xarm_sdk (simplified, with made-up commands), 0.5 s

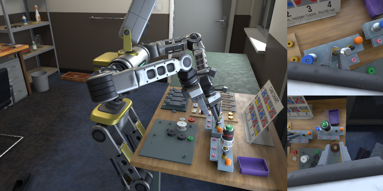R 444 -251 280, 46 12 -88, 26 -96 0, 25. L 505 44 86, 44 -23 -87, -47 -88 0, 16. Base. Camera 472 -1044 703, -29 86 -43, 95 32 -2
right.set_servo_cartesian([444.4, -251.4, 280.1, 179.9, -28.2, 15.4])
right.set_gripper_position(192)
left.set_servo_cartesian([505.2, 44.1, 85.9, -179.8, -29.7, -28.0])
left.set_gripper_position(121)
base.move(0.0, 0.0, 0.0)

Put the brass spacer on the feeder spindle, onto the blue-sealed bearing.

right.set_servo_cartesian([446.6, -251.6, 279.6, 179.9, -28.1, 15.3])
right.set_gripper_position(101)
left.set_servo_cartesian([505.2, 44.4, 85.7, -180.0, -28.0, -27.8])
left.set_gripper_position(214)
base.move(-0.1, 0.0, 0.0)
